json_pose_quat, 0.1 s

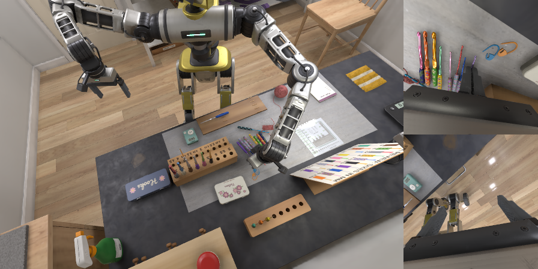R 323 -336 254, 0 0 -100, 0 -100 0, 110. L 499 240 15, -23 -19 -95, 62 -79 0, 2. Base. Camera 822 113 835, -47 -12 -87, -6 99 -10
{"right": {"position": [0.323, -0.336, 0.254], "rotation": [0.000, -1.000, 0.000, 0.000], "gripper": 0.110}, "left": {"position": [0.499, 0.240, 0.015], "rotation": [0.052, 0.934, 0.324, -0.143], "gripper": 0.002}, "base": [0.000, 0.000, 0.000]}

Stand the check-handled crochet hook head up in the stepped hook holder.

{"left": {"position": [0.499, 0.240, 0.033], "rotation": [0.051, 0.935, 0.322, -0.138], "gripper": 0.000}}
